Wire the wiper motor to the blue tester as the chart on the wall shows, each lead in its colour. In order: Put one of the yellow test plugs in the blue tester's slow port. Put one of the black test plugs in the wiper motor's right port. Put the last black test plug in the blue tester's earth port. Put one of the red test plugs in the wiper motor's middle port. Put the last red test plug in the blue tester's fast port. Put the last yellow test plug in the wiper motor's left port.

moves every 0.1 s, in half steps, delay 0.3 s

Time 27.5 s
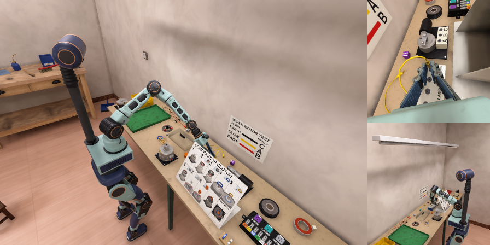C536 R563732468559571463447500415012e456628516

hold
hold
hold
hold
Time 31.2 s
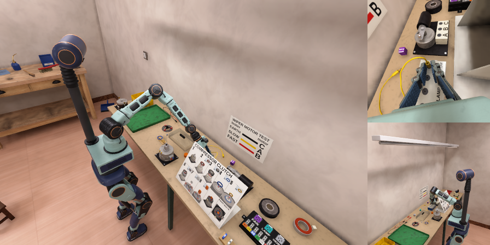C536 R563740467560571463448500415022e458633517

R481476511500500500507
R472468516
R470464520
R463454523
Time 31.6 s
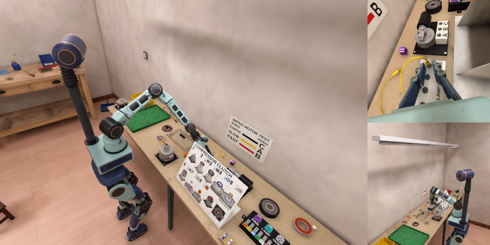C536 R562739468560571463448500415023e457632518

R458448527
R463452523
R472468516
R487484509
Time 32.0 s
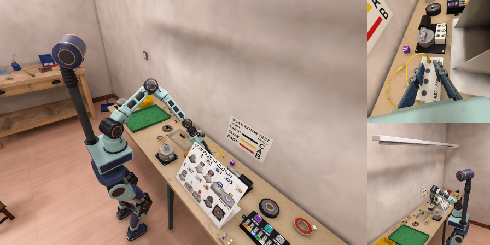C536 R555730473560571464448500415030e449625521

hold
hold
hold
R500500500
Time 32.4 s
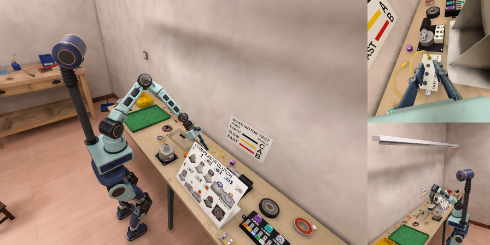C536 R548723477560572464448500415030e440619523

B500502500
B499506500
B499511500
B500516500
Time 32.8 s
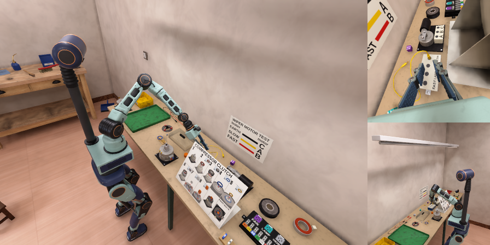C536 R549723476560572463448500415030e440619523

B500520500
B499523500
B499525500
B499529500
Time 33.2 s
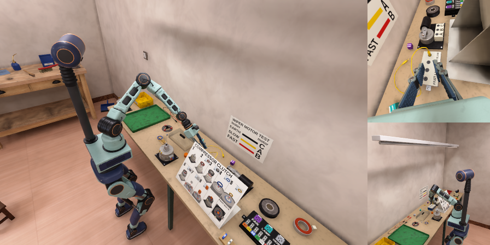C536 R545723481560572464448500415030e437619526

B499531500
B499534500
B499536499
B499537499
